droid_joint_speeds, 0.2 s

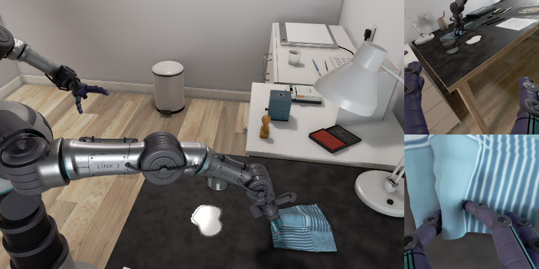R joints 93 37 -9 33 7 -35 88, 413 -514 762, 29 -29 -91, -63 -77 4, 35, tips 0 -29 96, 8 -2 97, -8 36 96. L joints 121 47 21 96 34 -66 -65, 331 131 913, -4 -98 -17, -93 9 -35, 83, tips 0 50 96, 8 -49 97, -8 -49 97. Torso joints 242. Camera -119 -731 1425, 61 54 -58, 67 -75 0

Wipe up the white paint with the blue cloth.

[0.00, 0.00, 0.00, -0.01, 0.00, 0.00, 0.00, 0.63, 0.000, -0.018, -0.003, 0.000, 0.000, 0.000, 0.000, -0.005, 0.004, 0.00, 0.00, 0.00, 0.00, 0.00, 0.00, 0.00, 0.00, 0.000, 0.000, 0.000, 0.000, 0.000, 0.000, 0.000, 0.000, 0.000, 0.000]
